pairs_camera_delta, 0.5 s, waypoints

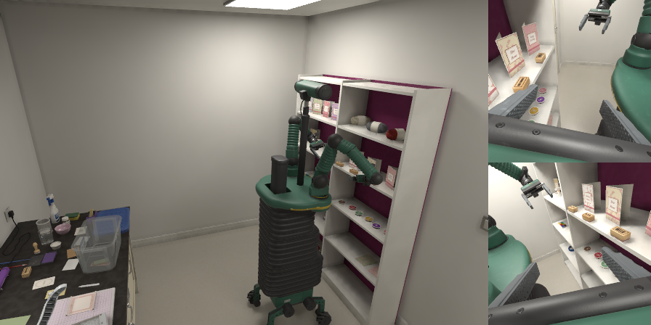R 753 105 1930, 2 5 100, 100 -1 -2, 110. L 652 -64 2388, 38 68 -63, -93 29 -24, 110. Base. Camera 1210, 1 -94 -35

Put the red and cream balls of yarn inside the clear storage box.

R: position x=+6 y=-52 z=-13 rotation rx=-2.9 ry=-1.9 rz=-3.8 | L: position x=+5 y=-49 z=-17 rotation rx=+4.9 ry=+3.8 rz=-0.1 | base forward=+0 left=+0 turn_left=+0.0
